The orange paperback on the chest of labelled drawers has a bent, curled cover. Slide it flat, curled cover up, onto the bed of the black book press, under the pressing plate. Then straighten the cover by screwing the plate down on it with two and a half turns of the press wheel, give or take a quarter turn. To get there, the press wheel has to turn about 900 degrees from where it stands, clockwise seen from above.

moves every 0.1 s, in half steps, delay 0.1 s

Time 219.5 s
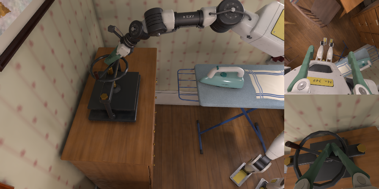C552 R449660425431573507511501599000e577602421 L647628301500600500435500576124e709551260

R570510450501498489500
R544506429
R513500419
R482502420
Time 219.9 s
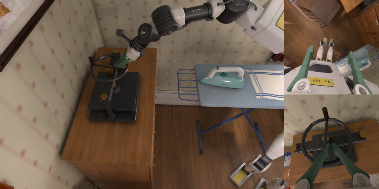C552 R460661416435576508512500599000e582596428 L648627302500600500435500576124e709551260

R461500415498496500500
R441500428499496504500
R424498449500496510500
R417500481503498514500
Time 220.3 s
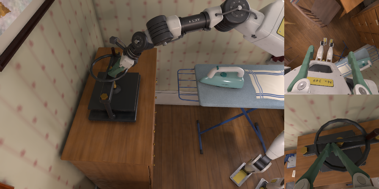C552 R452661403435575507511500599000e577597414 L648627301500600500435500576124e709551260

R419504516501498512500
R432508543503498512500
R449508568503500512500
R476506580
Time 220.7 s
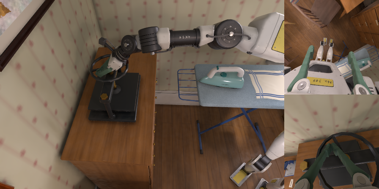C552 R437661407428569507510500600000e571609400 L647628300500600500435500576124e710551260

R502506590
R525510595500502498500
R546516586498502492500
R550520562500500490500
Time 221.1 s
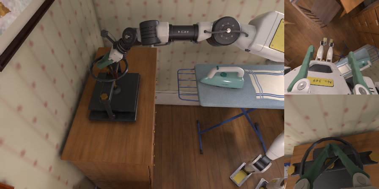C552 R439660420427568508510500599000e571610407 L647628300500600500435500576124e710551260

R542520535500500490500
R527518518498500492500
R517518510
hold
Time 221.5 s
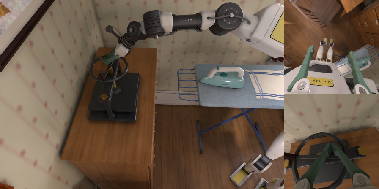C552 R445660425430571507510500599000e575603417 L647628301500600500435500576124e709551260

R510516508
hold
hold
R506502507
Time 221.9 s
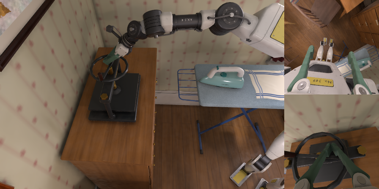C552 R445660425431572507510501599000e575603417 L647628301500600500435500576124e709551260

R506486507502500500514
R515460502
R528436497501500504537
R542434494501500506500
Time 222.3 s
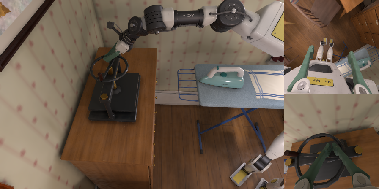C552 R447654426431572507510500599008e577600419 L647627301500600500435500576124e710551260

R548442494501500506540
R552454495499500506537e545480575
R559464496499500504540e542504580
R563474495501500504539
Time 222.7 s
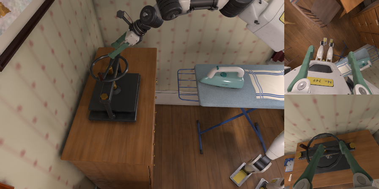C552 R459642425427567508511500599064e587592434 L647627301500600500435500576124e709551260

R565480494501500504540
R562486493500500502531
R552490493500500502524
R538494495
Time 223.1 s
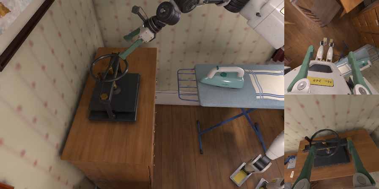C552 R472637423424565508510500599122e595596449 L647627301500600500435500576124e709551260

R522498499500500500500
R511502501
R504502501
hold
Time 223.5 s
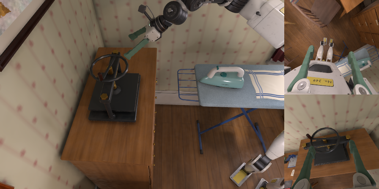C552 R477636423423564508510500600124e598599454 L647627301500600500435500576124e709551260

hold
hold
hold
hold
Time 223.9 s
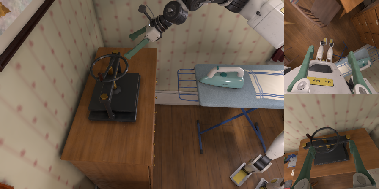C552 R477636423424564508510500599124e598599454 L647627301500600500435500576124e710551260

hold
hold
hold
hold
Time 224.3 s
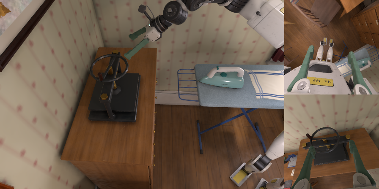C552 R477636423424564508510500599124e598599454 L647627301500600500435500576124e710551260

hold
hold
hold
hold
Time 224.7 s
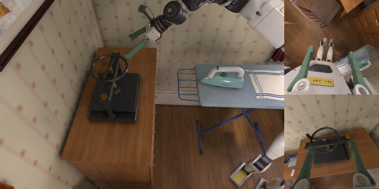C552 R477636423424564508510500599124e598599454 L647627301500600500435500576124e710551260

done
